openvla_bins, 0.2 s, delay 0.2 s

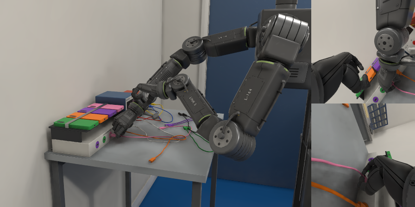R -148 134 1188, -49 81 33, -38 14 -92, 0, tips 15 31 90, 16 45 92, 5 36 56, -8 35 51, -18 34 45. L -73 -2 1114, -62 70 35, 65 71 -28, 6, tips 15 -26 91, 15 -53 92, 5 -36 62, -8 -34 55, -18 -33 50. Base. Camera 1255, 1 -97 -24

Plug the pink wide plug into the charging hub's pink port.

128 128 128 128 128 128 1 128 129 127 129 127 127 128 128 128 128 128 127 128 129 127 128 128 128 128 128 128 21 128 128 128 128 128 128 128 128 128 128 128 128 128 128 128 128 128 128
